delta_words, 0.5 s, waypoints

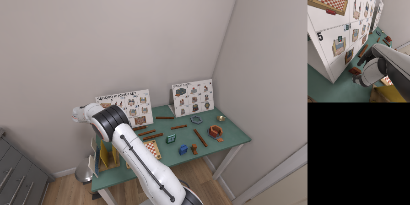R -314 745 602, 0 100 0, 90 0 45, 23, tips 21 36 177, 21 99 178, 9 62 105, -14 57 94, -30 55 85. Base. Camera 797, 0 61 80, 100 0 0

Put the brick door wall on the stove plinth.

R close 15t500511500i500491500m500500500r500500500l500501499 B500500500
